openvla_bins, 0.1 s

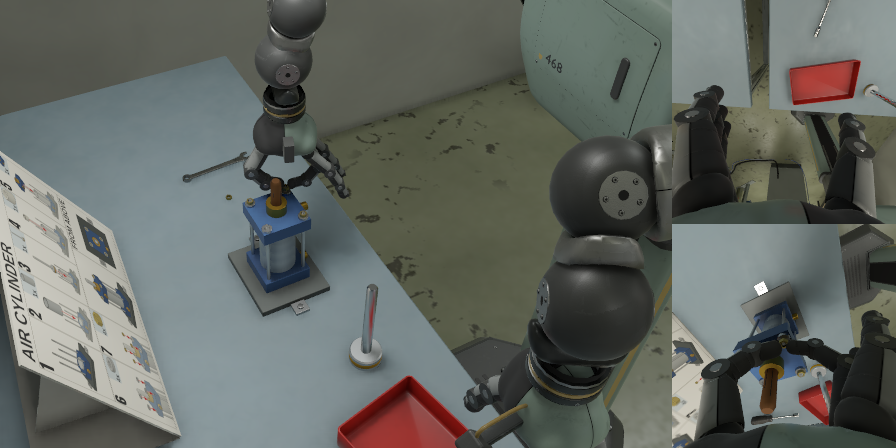R -77 -57 1214, -3 69 72, 99 -9 13, 4, tips 0 -12 129, 23 89 140, 0 10 131, -23 87 140. L 170 217 710, -3 69 72, -47 -65 60, 126, tips 0 76 145, 23 -74 147, 0 -74 147, -23 -74 147. Base. Camera 996, 4 -69 -72

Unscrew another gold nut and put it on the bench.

128 128 128 129 106 106 0 128 128 128 128 127 128 128 128 128 128 126 129 128 128 128 128 128 128 255 128 128 128 128 128 128 128 128 128 128 128 128 128 128 128
